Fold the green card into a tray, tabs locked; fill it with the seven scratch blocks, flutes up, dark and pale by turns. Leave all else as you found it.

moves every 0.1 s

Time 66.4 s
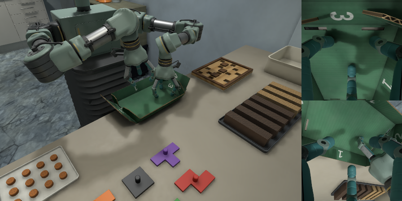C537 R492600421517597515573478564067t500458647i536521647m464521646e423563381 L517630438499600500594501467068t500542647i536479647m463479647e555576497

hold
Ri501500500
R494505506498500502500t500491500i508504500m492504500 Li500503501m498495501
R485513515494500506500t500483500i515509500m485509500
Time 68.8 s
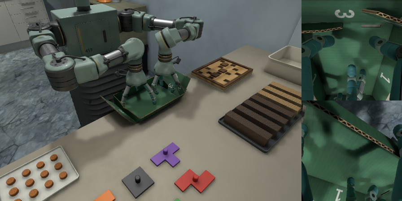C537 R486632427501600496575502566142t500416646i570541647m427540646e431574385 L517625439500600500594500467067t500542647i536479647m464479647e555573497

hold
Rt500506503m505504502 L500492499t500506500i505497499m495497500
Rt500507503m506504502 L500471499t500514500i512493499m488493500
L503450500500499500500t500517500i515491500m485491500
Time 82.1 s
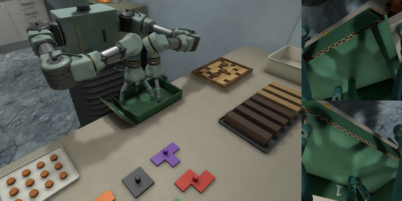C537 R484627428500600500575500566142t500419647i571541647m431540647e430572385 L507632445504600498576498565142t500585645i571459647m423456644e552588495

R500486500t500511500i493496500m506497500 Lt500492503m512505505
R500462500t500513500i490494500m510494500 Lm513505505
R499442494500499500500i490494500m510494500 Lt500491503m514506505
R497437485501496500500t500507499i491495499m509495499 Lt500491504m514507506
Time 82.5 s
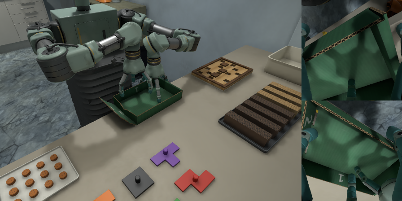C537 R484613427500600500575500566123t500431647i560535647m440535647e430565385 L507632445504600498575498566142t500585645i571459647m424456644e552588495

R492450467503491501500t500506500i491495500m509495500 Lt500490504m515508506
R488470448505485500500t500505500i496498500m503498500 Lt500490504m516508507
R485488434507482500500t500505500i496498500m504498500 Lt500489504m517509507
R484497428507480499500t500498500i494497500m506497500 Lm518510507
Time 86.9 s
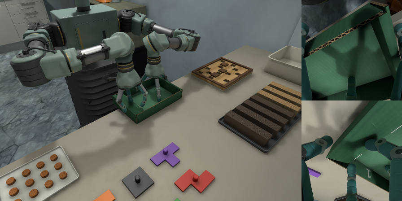C537 R483619402509599491565501576058t500458647i527517646m468518647e415564377 L507632445505600496575499566142t500582647i573458646m429459647e553588495

R490512504514519509500t500512500i500498501m504498500
R492516502508513508500t500504499i497496499m508496498
R496519500500506508500t500512496i487490495m520489493 Li497501500
R498521500493501510500t500501500i506501502m501500500 Lt500480504
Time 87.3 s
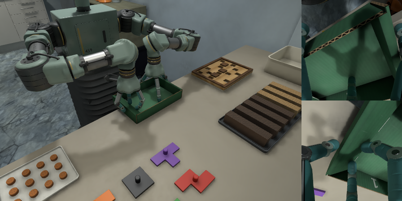C537 R480624404498600498575503566036t500470645i519513643m479513644e416569377 L507632445505600496576499566142t500582647i571459647m429459647e553588495

R500519499491500510500i509503503m496501502
R500513499493500508500i514505504m489505504 Li499500500
Ri511503503m491503503 Li501500500
Lt500481505
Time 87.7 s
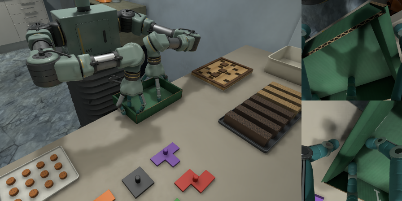C537 R480628404490599491574514565054t500467646i532518648m471519647e422567380 L507632445505600496575499566142t500582646i570459646m429458647e553588495

Ri499500500m495499501 Li501499500
Ri496498499
Rt500512500i490495499m509493499
Rt500514501i493495502m509494501 Lm524518507
Rt500519497i495496503 Lt500481505
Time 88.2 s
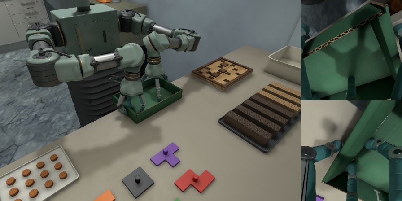C537 R480628404489599491574514565046t500474647i528517648m472518649e422567380 L507632445505600496576499566142t500582646i571459646m429459647e553588495

Rt500520495i500498503m504495501 Lt500481506
Rt500522492i502498501m501495500 Lm524518507
Rt500523492i503498501m499495500 Lt500481506i499501501
Rt500523490i504498500m497494500
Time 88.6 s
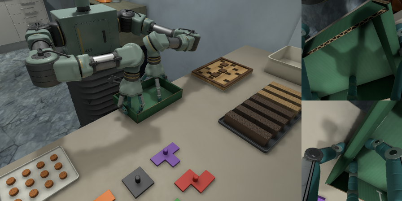C537 R479628403489599491575514565041t500481647i528518651m474520650e422567380 L507631445505600496576499565142t500582647i571459646m430462647e553588496

Rt500524488i504497500m496493500 Lt500482505m524514506
Lm524513506
Lt500483505m523512506
Lm523511506
hold
Lt500484505m523510506
Lm523509506
R502501502t500502499i486489496m512487496
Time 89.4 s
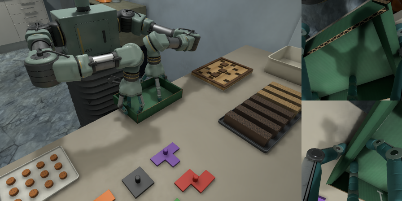C537 R479628403489599491575514565041t500483647i529520651m473521650e422567380 L507631445505600496575499566142t500581647i572459647m430462648e553588496

R502502502 Lt500485505m522508506
R501503501500500499500 Li498500500
R499501499503500496500t500504498i490491497m512488496 Lt500486504m522507505
R497499498507500492500t500505498i491491497 Lt500487503
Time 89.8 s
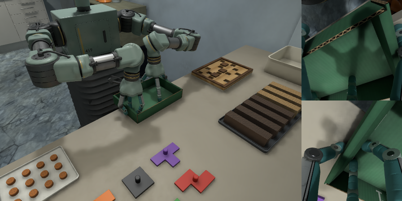C537 R480628403490599491574513565035t500479648i521516649m477518650e421568380 L508631445505600496575499566142t500580648i571459646m430461648e553588495

R496497497510500489500t500505498m511489496 Lt500488503m521507505
R496496496511501488500i491491498m510489497 Lt500489503
R496495496511501488500t500504498i491491497m508490497
R496495496511500488500i492491498m507491498 Lt500490504i499500501m520507506
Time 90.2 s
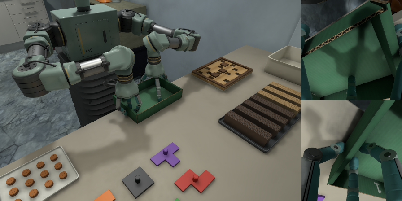C537 R479628403505600504575494566025t500479648i516514649m485514649e411574375 L508631445505600496575499566142t500581647i571459646m431460647e553588495

R496495496510500489500i492491498m507491498 Lt500490503m520507505
R496495496509500490500m506492498 Lm519507505
R497495497507500493500t500503499i492491498m507491498 Lt500490503
R498496498503500497500i491491497m508491497 Lt500490503
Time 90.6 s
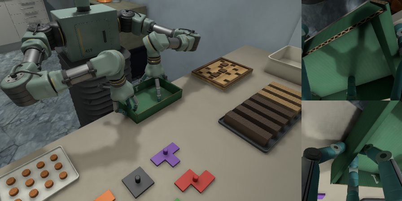C537 R479626402517597515573477564020t500479648i512511650m488511649e403580373 L507632445505600496575499566142t500582647i572458646m430459647e553588495

R500501500493500507500i491491497 Li497502501m518507505
R502506501485500516500t500510496i487488491m512488492 Lt500491503
R502507502484500518500t500521489i474480479m525481480 Li497503502
R501507500488501513500t500531482i466474466m534475467
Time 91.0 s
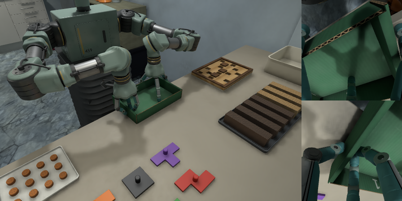C537 R479627402507600506575490566015t500479648i507511649m492511648e411574375 L507632445505600496575499566142t500582647i570459646m430459647e553588495

R499506499494501507500t500532480i467473465m533474466 Lm518508505
Ri468474466m532474467 Li498502501
R498505498i469475468m531476469 Lt500491503m517508505
Rt500529482
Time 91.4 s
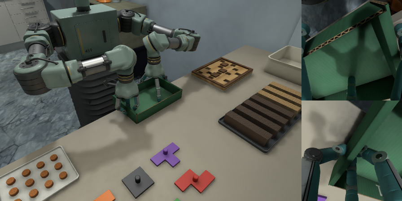C537 R478628402499600499576501565002t500484645i504503645m495503645e414572377 L507632445504600496575499566142t500582647i571459647m430459647e553588495

Rt500526484i470482471m530482472 Lm517507506
R500501500t500519490i477486481m523486482
R500498500501500499500t500506498i493496496m507496496
R500492500t500499500i501500500m499500500
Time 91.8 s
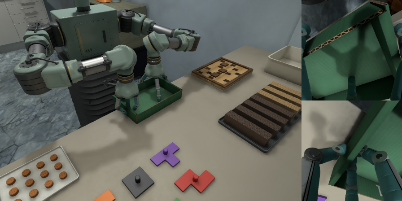C537 R478628402499600499576502565003t500483645i505503645m494503645e414571377 L507632445504600496576499566142t500582647i570460647m430459647e553588495

R501480501t500498500i502501500m498501500 Lt500491503i499500501
R501467501t500497499i502501499m498501499 Lm516507505
R499462499t500496499i504501499m496502499
R496467497t500487500i516508501m485508501 Lt500492503i498501501m516506505
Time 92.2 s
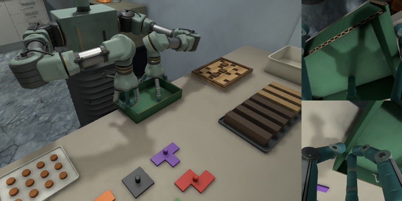C537 R478618402500600500576500565013t500479645i509506645m491506645e414566376 L507632445504600496576499566142t500582647i572459647m430460647e553588495

R493482493t500488501i516508501
R491497492t500494501i513507501m488507501
R493509494t500502501
R496514497 Lm516506504
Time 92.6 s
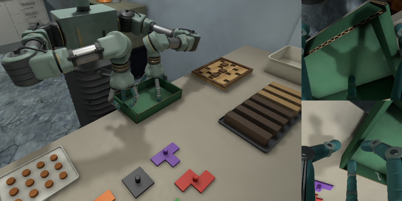C537 R475616400500600500576500565039t500470646i523513646m477513646e411563375 L507632445504600496576499566142t500582647i571459647m430460647e553588495

R500514500
R501513501 Lm515505504
R501510500m499500501
R500509500i501502502 Li497501501
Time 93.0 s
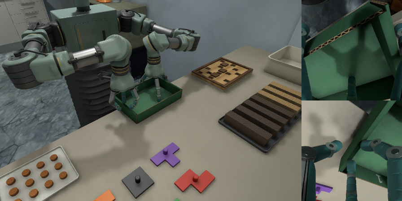C537 R476618400501600500576500565038t500472647i524512645m476513645e410565375 L507632445504600496576499565142t500582647i571459647m429460646e553588495

Rm499502502
Lm515505505
Li498501500
Ri501503503 L499512503505500505500i499501500
R499504499m498503503 L501502500509500505500
R501501498i501504503 L504494497512499505500
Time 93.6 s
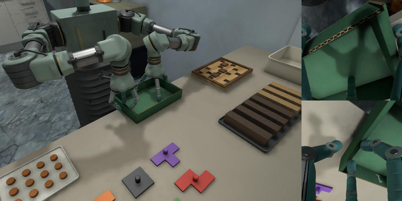C537 R475618400500600500576500566038t500472647i523513646m477513646e410565375 L507631445503600499576498565142t500578648i570460647m430458646e553588495

R510501495 L512493493511499504500t500494502
R520502492i502504502 L521496491t500502500i499499501
R531503490i501503501m497502501 L531499489t500504499
R538503487m498501500 L538500488t500505498i497498501m509507504
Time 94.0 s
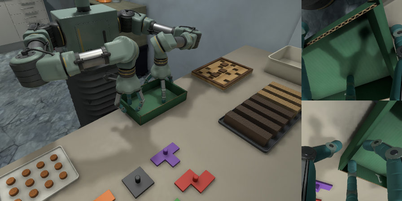C537 R483619396499600500576500565042t500472647i525516648m475515648e414564377 L515629441501600505576496565142t500578649i574460646m434458648e553584494

R543500486i499499499m500499499 L543501486t500504498i496499502m508507504
R545498484i499498499 L547501485i495499501m507507503
R546498484500500499500i499498499m501499499 L548501485m506507503
R546499483 L548501484m506507503
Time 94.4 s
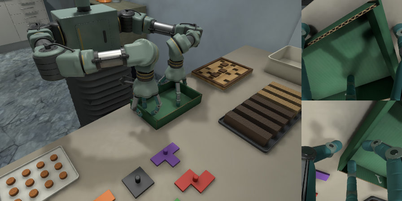C537 R499619390499600501576500565040t500472647i524515647m476514647e427563383 L531629435501600505576496565142t500581647i571459646m433459648e554581497

R544499484i500499499 L546501485i496499501m505507502
R541499485 L543501486m505507502
R536499487 L538501488m504507502
R529499489 L530501490m503507502
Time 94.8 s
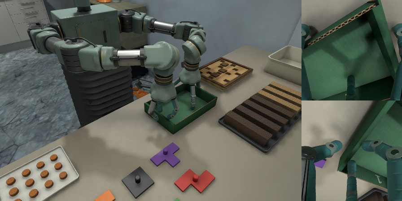C537 R514619385500600501576500566040t500472647i524515647m476514647e442562395 L546629430500600505576496565142t500581647i570459646m432459648e554578496

R517499494 L519501494
R506496497 L508497498m503507502
R498483500 L500483504498499500500i498499501m502506501
R494468500 L498466507495499500500
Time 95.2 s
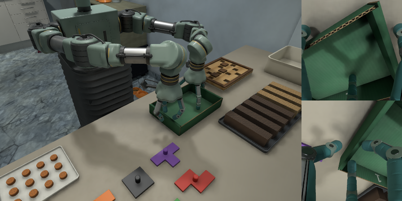C537 R517616383500600500576500565040t500472647i524514646m476514647e448561401 L549627429500600504576497565142t500581647i569458647m433465649e554576495

R486460502 L498448507494500500500i501500501m499500500
R477462504 L499445505i502501499m496495498
R467469504 L499461502i502501499m496494498
R464477503 L499481500
